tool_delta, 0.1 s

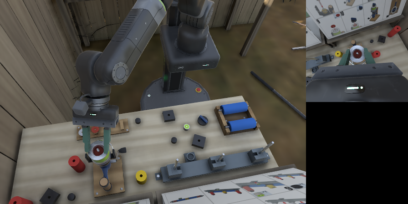R -150 559 219, -5 77 -63, -100 0 8, 42. Camera 750, 1 83 55, 100 -1 0

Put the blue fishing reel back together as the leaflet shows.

R499501483500500500500
